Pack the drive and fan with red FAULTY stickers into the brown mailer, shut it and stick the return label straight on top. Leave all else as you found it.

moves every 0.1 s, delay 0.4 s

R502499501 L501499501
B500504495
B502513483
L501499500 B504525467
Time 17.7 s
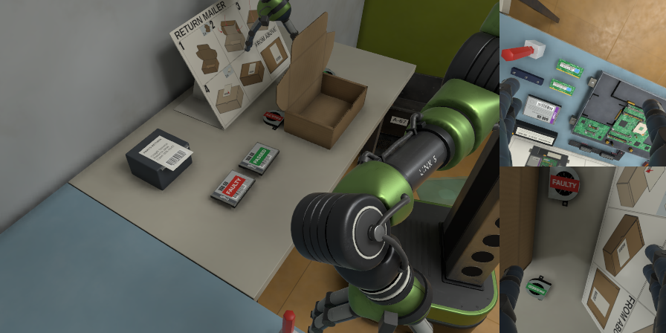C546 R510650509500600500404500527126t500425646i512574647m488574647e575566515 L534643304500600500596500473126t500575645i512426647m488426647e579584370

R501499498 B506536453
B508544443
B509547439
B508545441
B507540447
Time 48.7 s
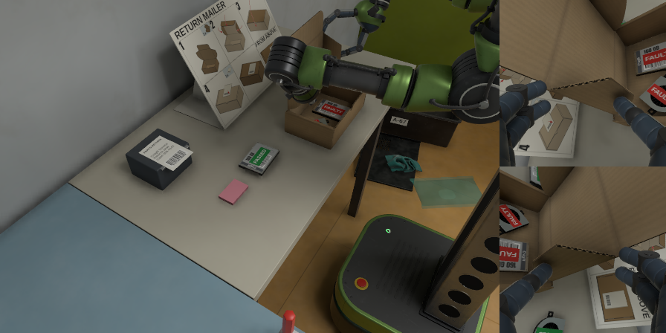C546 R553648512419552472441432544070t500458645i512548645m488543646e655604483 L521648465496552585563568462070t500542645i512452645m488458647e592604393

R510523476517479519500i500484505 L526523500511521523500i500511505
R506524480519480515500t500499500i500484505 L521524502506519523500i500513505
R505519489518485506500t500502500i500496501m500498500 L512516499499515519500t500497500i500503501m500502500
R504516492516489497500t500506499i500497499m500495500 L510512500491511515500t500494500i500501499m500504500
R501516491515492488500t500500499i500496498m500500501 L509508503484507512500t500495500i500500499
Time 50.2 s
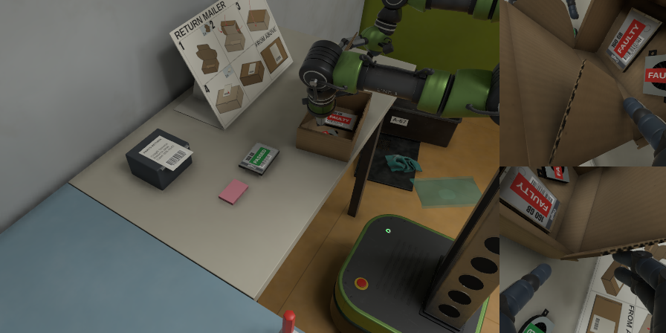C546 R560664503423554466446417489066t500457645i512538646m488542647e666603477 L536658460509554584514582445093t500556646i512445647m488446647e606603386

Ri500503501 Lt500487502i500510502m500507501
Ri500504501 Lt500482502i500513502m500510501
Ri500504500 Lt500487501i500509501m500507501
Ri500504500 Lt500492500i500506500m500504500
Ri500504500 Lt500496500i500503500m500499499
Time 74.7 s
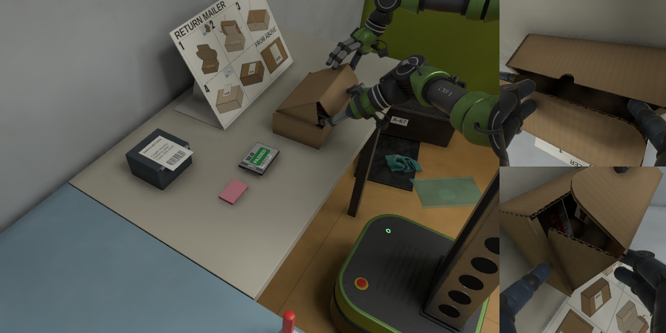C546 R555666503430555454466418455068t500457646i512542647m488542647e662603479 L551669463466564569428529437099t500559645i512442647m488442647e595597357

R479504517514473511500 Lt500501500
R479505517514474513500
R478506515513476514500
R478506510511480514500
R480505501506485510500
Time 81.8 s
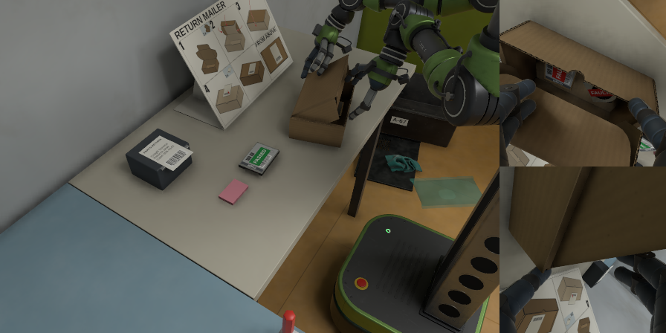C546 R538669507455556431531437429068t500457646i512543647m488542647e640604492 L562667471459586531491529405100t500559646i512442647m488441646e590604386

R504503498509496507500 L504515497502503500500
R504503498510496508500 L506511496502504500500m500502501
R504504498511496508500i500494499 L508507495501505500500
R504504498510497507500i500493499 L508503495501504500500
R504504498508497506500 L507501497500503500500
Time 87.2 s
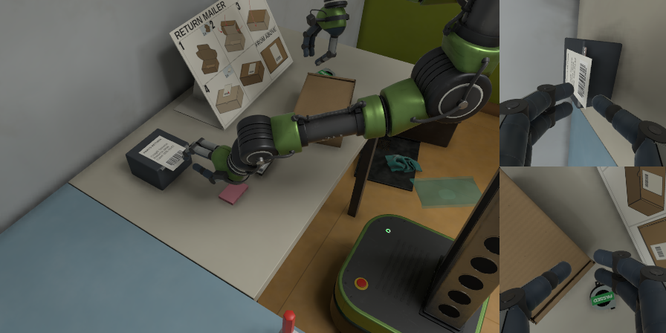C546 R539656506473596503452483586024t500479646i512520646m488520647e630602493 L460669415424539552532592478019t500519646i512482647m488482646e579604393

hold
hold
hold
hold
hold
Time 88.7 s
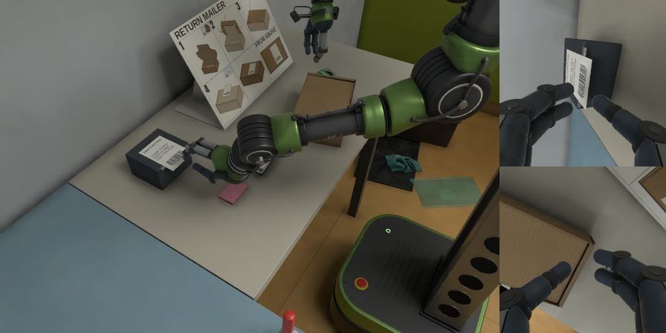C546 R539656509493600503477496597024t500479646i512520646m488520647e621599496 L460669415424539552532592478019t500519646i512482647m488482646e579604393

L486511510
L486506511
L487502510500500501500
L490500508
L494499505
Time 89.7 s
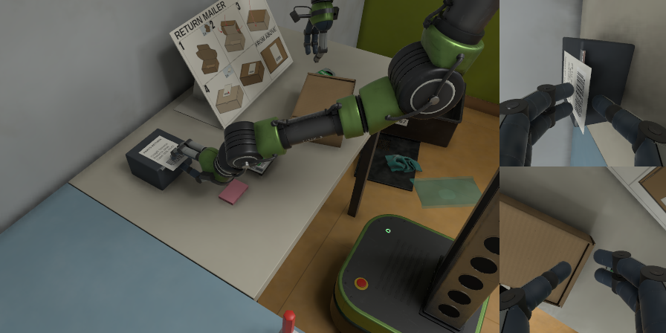C546 R539656509493600503477496597024t500479646i512520646m488520647e621599496 L451674421422534552528594481019t500519646i512482647m488482646e568602394

Lt500495500i500505500
Lt500495500i500506500m500505500
Lt500495500i500505500m500505500
Lt500495500i500506500m500505500
Lt500494500i500506500m500505500
Lt500495500i500505500m500505500
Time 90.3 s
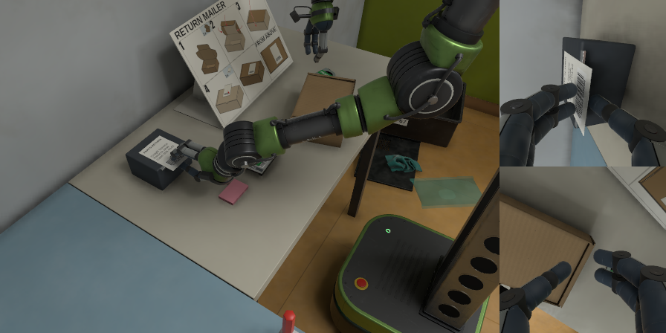C546 R539656509493600503477496597024t500479646i512520646m488520647e621599496 L451674422422534552528594481011t500515646i512486647m488486647e568602394

Lt500499499i500502499m500501499
Lt500495497i500505497m500503498
Lt500491495i500508496m500506497
Lt500489495i500509496m500507497
hold
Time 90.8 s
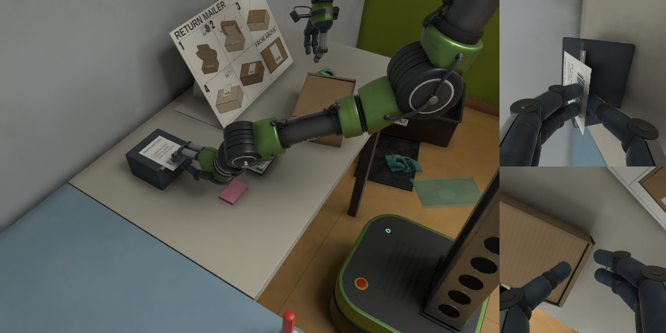C546 R539656509493600503477496597024t500479646i512520646m488520647e621599496 L451674422422534552528594481000t500509646i512492648m488492647e568602394

Lm500507497
Lt500491496m500508497
hold
hold
L503497499
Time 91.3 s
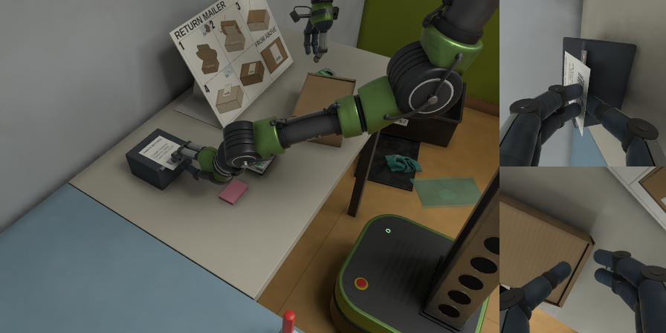C546 R539656509493600503477496597024t500479646i512520646m488520647e621599496 L451674422422534552528594481000t500507645i512492647m488492646e568602394

L506493497i500509496
L511486494501501500500
L517478490
L524466487502500502500
L530460489503499504500
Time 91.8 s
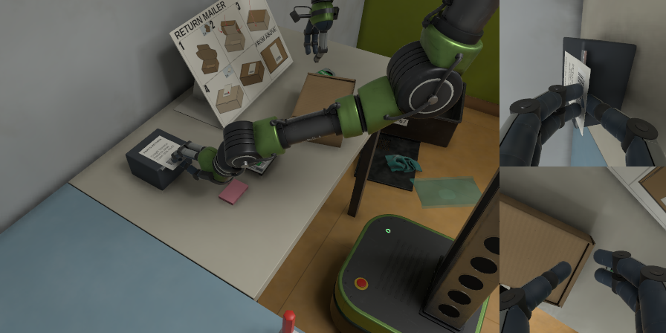C546 R539656509493600503477496597024t500479646i512520646m488520647e621599496 L451674422422534552528594481000t500507645i512492647m488493646e568602394

L539462502504496502500
L548469519504493500500
L557477535503490497500
L564484545501490497500
L568488549499491498500
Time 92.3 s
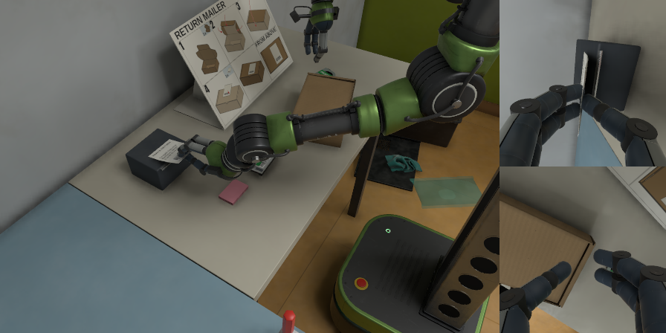C546 R539656509493600503477496597024t500479646i512520646m488520647e621599496 L457665418421532553527595482000t500506644i512493646m488493646e579604394

L570490549496494500500i500509496m500509496
L571491547494497501500
L571493546492499503500
L571495546491501504500
L571497546490502505500
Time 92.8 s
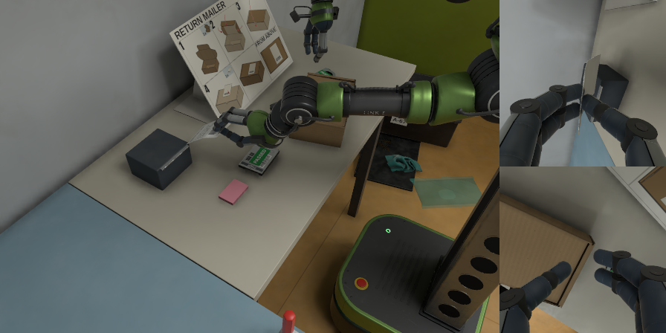C546 R539656510493600503477496597024t500479646i512520646m488520647e621599496 L480656431416533543531594488000t500506644i512493646m488493646e604603391

L571499545492501506500
L572500545494500507500
L572502544498498507500
L573503544503496505500
L573505543509494503500
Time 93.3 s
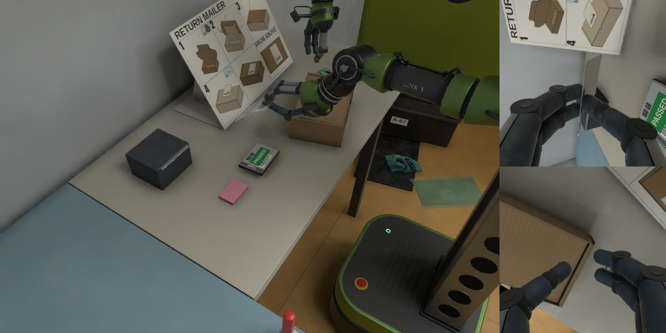C546 R540656509493600503477496597024t500479646i512520646m488520647e621599496 L509653451414536537529593477000t500506644i512493646m488493646e610600373

L570506541513493501500
L559505533513494500500
L544504524511495499500
L526503514507497499500
hold
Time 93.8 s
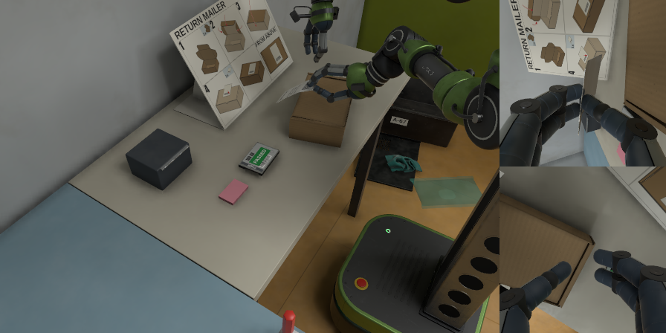C546 R539656509493600503477496597024t500479646i512520646m488520647e621599496 L537654469410529533522595477000t500506644i512493646m488493646e592602371

hold
hold
hold
hold
Lt500493497
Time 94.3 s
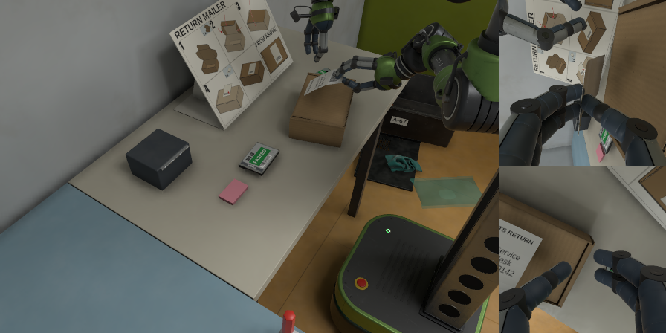C546 R540656510493600503477496597024t500479646i512520646m488520647e621599496 L554655479408524531523597492000t500506644i512493646m488493646e588603381

R501501497 L501501500
R501503492500500499500 L500504500500499499500
R501508482499499499500 L500509500
R501512471499499498500 L499515501500498498500
R500517461498498498500 L501519501499498496500
R497519453499498498500 L503520500498498492500
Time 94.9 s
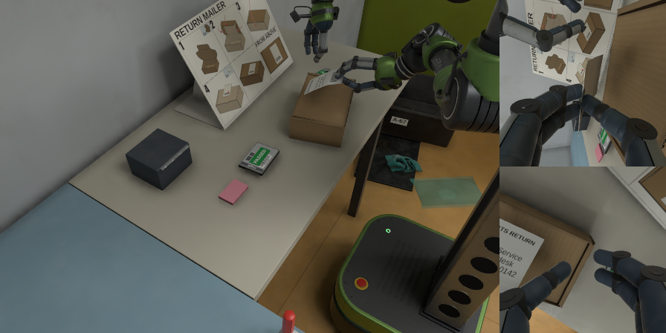C546 R539656509493600503477496597024t500479646i512520646m488520647e621599496 L554656479408524531523597492000t500506644i512493646m488493646e588603381

R495520452 L505519498496499488500
R495519456 L506518498495500485500
R496519466499500500500 L506515498495500486500
R498519477 L505511498496500489500
R499519487 L503507499497500492500
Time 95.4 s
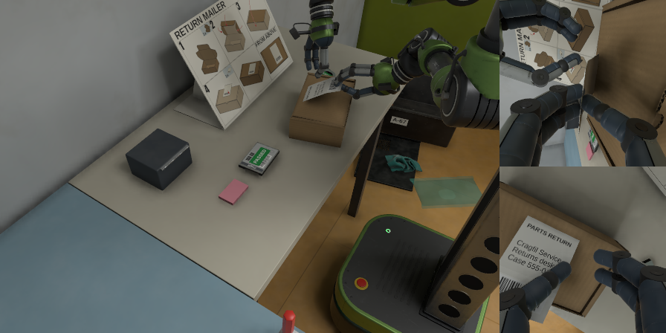C546 R539662496496600501475498597024t500479646i512520646m488520647e621599493 L554663479409530528529595492000t500506644i512493646m488493646e588604383

R501518494
R501515498 Lt500494497m500510495
R502512499
R502512500 Lt500497499i500504499m500505498
Rt500498501 L501500500t500499500i500499500m500499500
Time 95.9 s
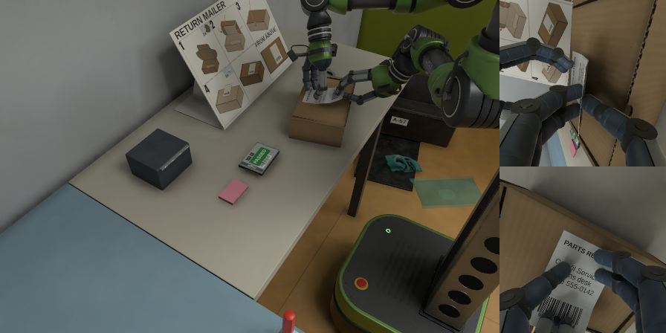C546 R538670484497600501475499597024t500479646i512520646m488520647e619599490 L556668479415546526544589486000t500506644i512493646m488493646e589604384

Lt500501500i500498500m500498500
Rt500497501i500500501 Lt500502500i500497500m500496500
R503511500t500498501i500501501m500501501 Lt500504500i500496500m500496500
Rt500502500i500498500m500499500 Lt500507500i500493500m500494501
Rt500505499i500497500m500497500 Lt500508500
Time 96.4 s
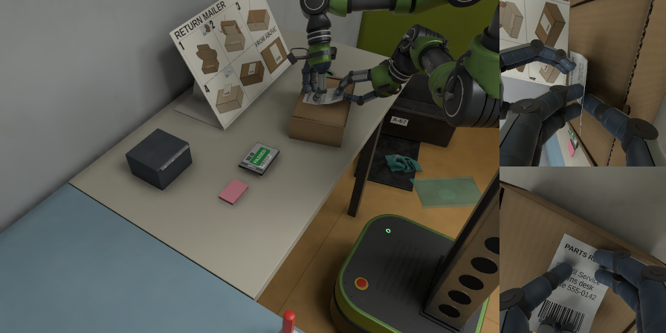C546 R537671484496600500475499597022t500480645i512520646m488520646e618598490 L556669479416547526545588486000t500507645i512493647m488493646e589604384

Lt500507500m500496500
Rt500505499i500496500m500496500 Lt500505500m500498500
Ri500497500m500497500 Lt500503500
R502510499t500502500 L501499499
R501510499t500500501i500499501m500499501 L503498499
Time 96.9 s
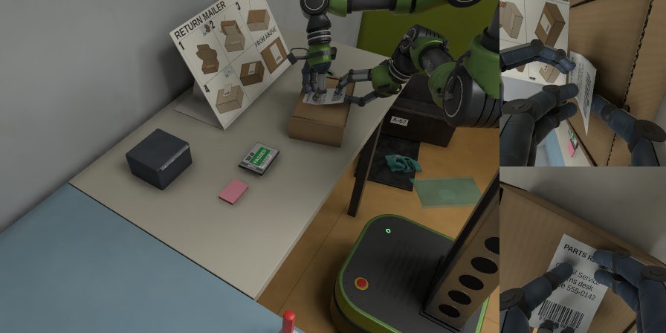C546 R537671484496600500475499597020t500482644i512519645m488519645e618598490 L556669479416547526545588486011t500515645i512486646m488487647e589604384

R500510499t500499501 L505497498
Rt500498501i500500501m500500501 L507497497t500499500
Rt500497501 L508498497501500496500t500497499
Ri500501501m500501501 L507498496502500488500
Rt500497502 L506498495503501481500t500496498
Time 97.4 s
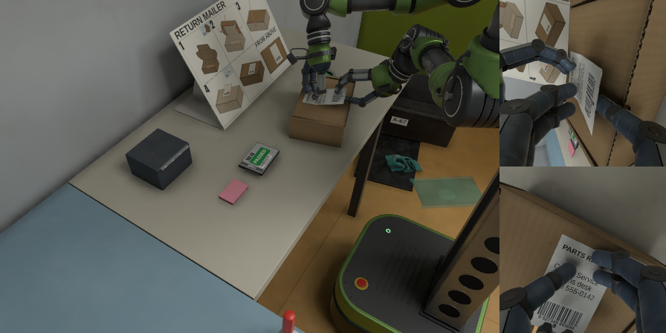C546 R537672484496600501475498597016t500485643i512518645m488518645e618598490 L556668479416547526545588486017t500520646i512485647m488486646e589604384

L505498495504501477500t500496498
Rt500499501 L505498495504502476500
Ri500501501 L505498495504503476500t500497498
Rt500498501 L505498495504504476500
L504499495504504476500
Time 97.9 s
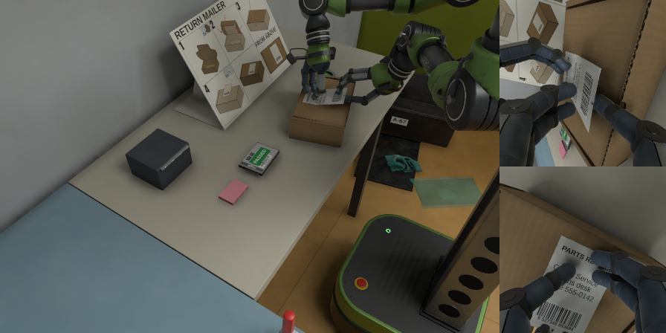C546 R537672484497600500475499597016t500484643i512517644m488517644e618598490 L557668478422557527556582488015t500518646i512485647m488486646e589604382

L505499495504504479500t500501500
L504499497t500502501
L506498498501501496500
Rt500498501m500501501 L511496497499499504500
Ri500500501 L512495497499498507500
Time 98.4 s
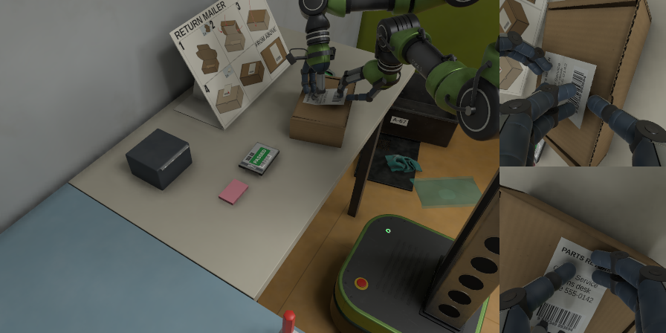C546 R537672484496600500475499597015t500484643i512517644m488517644e618598490 L559669477446577534579560489011t500514644i512485647m488486646e593603377

L509496497
Rt500499501m500500501 L504498498500499503500
hold
hold
hold
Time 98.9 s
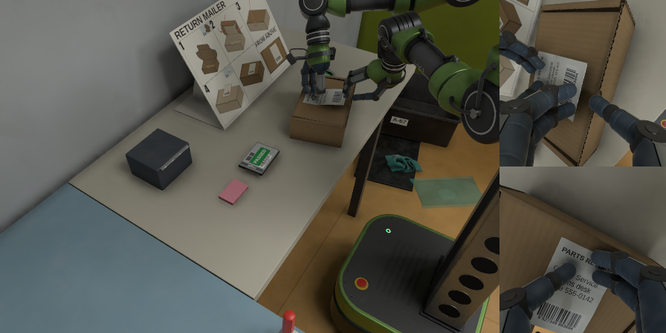C546 R537672484496600501475498597015t500484643i512517644m488517644e618598490 L563667476448578535581558489013t500515645i512485647m488486646e594602374

hold
hold
L499501500
L498502500
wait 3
R502498500 L501498496498500503500
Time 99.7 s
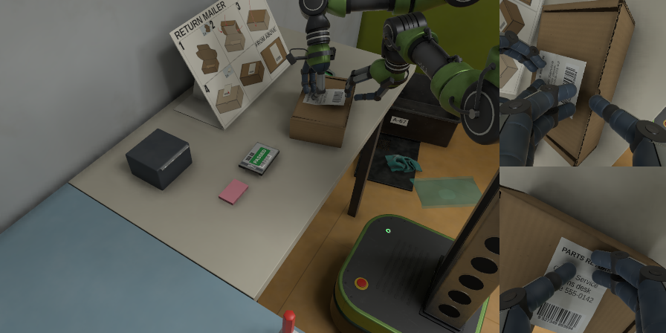C546 R537672484496600501475498597015t500484643i512517644m488517644e618598490 L564667475447577535580560490013t500515645i512485647m488486646e593602374

R505488499t500497502i500501502m500501502 L504496491497500506500
R520486494t500495502i500503502m500503502 L508492483494500511500
R534489489t500494501i500504501m500505501 L511488475492500515500
R534500489t500495501i500504501 L512485467491500517500
R522508493500499500500i500503500 L509483461492499517500t500505500i500496500m500495500
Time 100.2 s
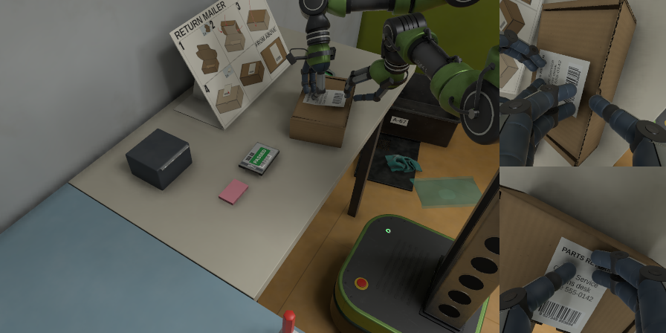C546 R537672484497600501475499597016t500484643i512517645m488517645e618598490 L563667475446577534579561489013t500515645i512485647m488486646e593602374

R509514497 L502483457494499515500t500513500i500487500m500487500
R502516499 L494483454496499512500t500521500i500479500m500479500
R500512500 L488483451499500508500t500524500i500475500m500475500
R500508500 L485483448500500506500
R500499500 L484483448501500505500m500489500
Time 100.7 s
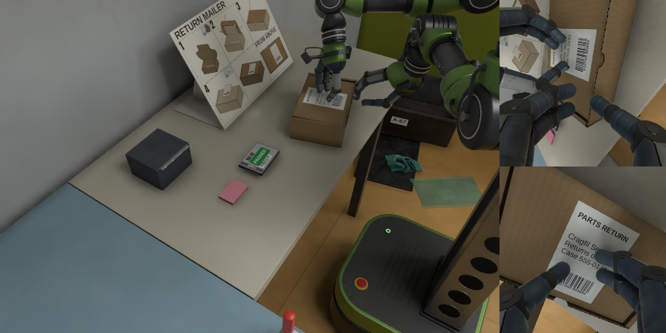C546 R546670481496600500475499597027t500478645i512521647m488522646e628602488 L567662463431567526565574482017t500518645i512484647m488484647e588601367

R503490499i500501501m500501501 L484484451501500505500t500504500
R518488494t500503499i500498500m500498500 L487487461
R532490490t500499500i500500501m500500501 L491490472501500503500
R532500490t500499500 L497494484
R521508494i500501500m500501500
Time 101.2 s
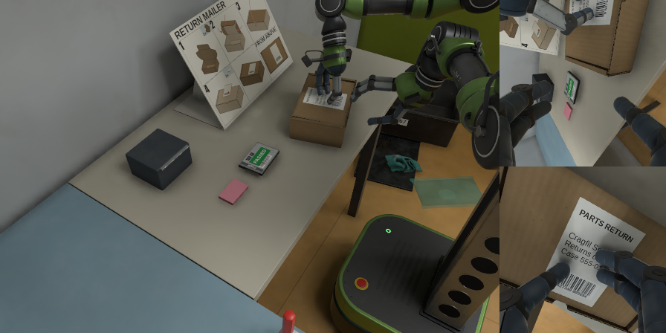C546 R547672481497600500474499597027t500478645i512522646m488522646e628601488 L562655442424560525557580481068t500543645i512458647m488458647e584593350

R509514498
R502516500
R500512500
hold
Rt500500501
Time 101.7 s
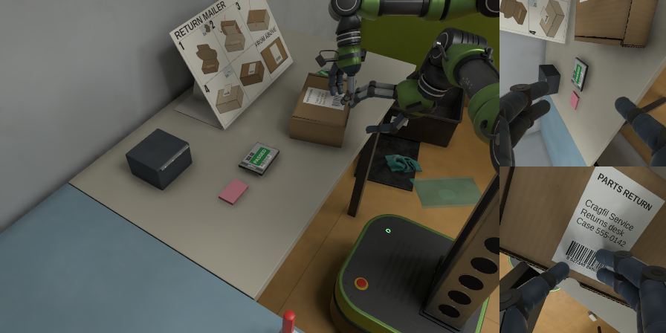C546 R555670478497600500474499597028t500477645i512522647m488522647e638603487 L559651433422557526554582482069t500544645i512457647m488457647e584586338

Rm500500501
Ri500500501
hold
Ri500500502m500500502
hold
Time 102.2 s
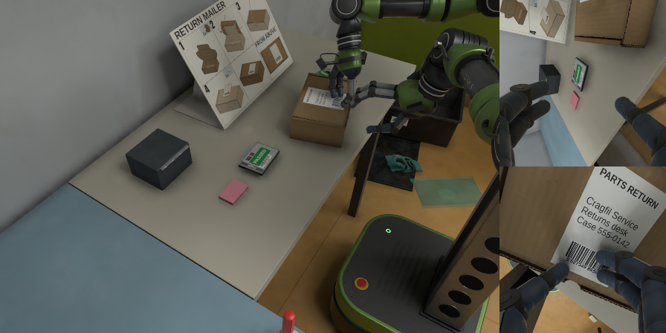C546 R556672478497600500474499597028t500477645i512522646m488522646e637603487 L559651433422557526554582482069t500544645i512457647m488457647e584586338

L499499501
Rt500500501
hold
L499500501
Ri500501501
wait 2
R500505500t500497501i500504501m500503501
R500499501m500504501
R500489506500501501500t500496501
R500477513501502503500t500494501i500506501m500506501
R500466526502504506500t500488500i500511500m500511500
R500460538504507508500t500482499i500518499m500518499
R500458547505508510500
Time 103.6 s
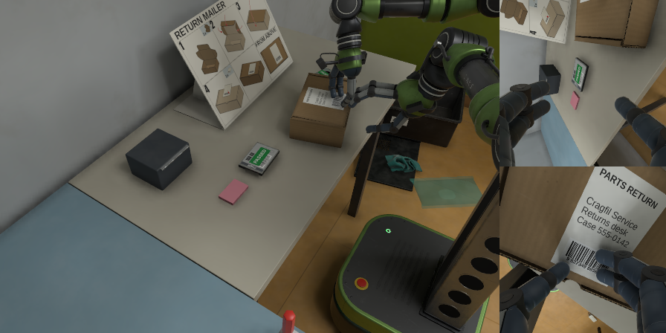C546 R556672478497600501474498597028t500477646i512522647m488522647e638604487 L559651433422557526554582482069t500544645i512457647m488457647e584586338

R499457551505509511500
R499460551505508511500
R499462547505508510500
R499470538505506508500
R500479527503505505500
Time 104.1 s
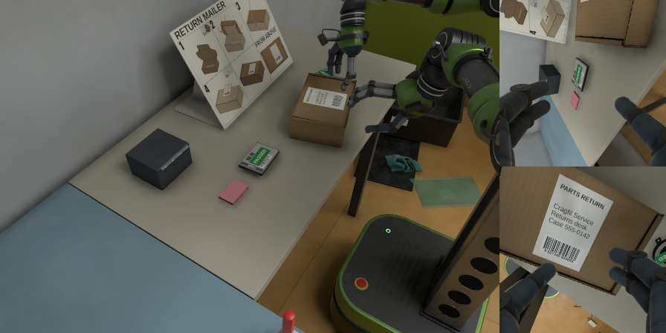C546 R554659489488599504481494598062t500459646i512539647m488539647e642604487 L559651433422557526554582482069t500544645i512457647m488457647e584586338

R501488515502503503500
hold
hold
hold
hold
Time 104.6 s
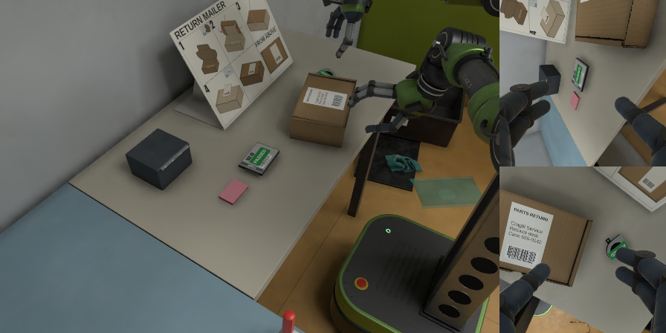C546 R553645507476596512492486599070t500456646i512543647m488543647e645604488 L559651433422557525554582482069t500544645i512457647m488457647e584586338

hold
hold
hold
hold
hold
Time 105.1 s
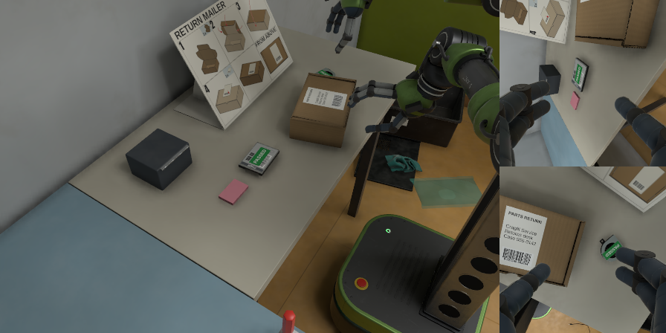C546 R553644509475596513494485599070t500456646i512543647m488543647e645604488 L559651433422557525554582482069t500544645i512457647m488457647e584586338

hold
hold
hold
hold
hold
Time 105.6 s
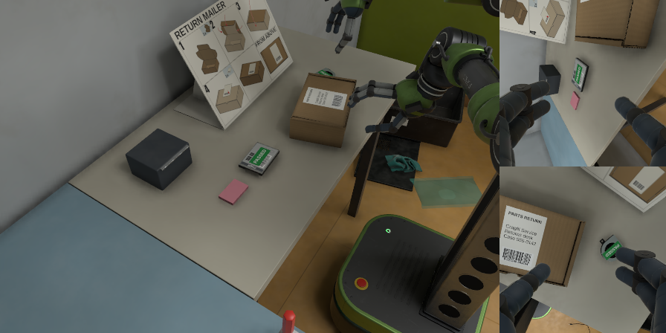C546 R553644509475596513494485599070t500456646i512543647m488543647e645604488 L559651433422557525554582482069t500544645i512457647m488457647e584586338

done
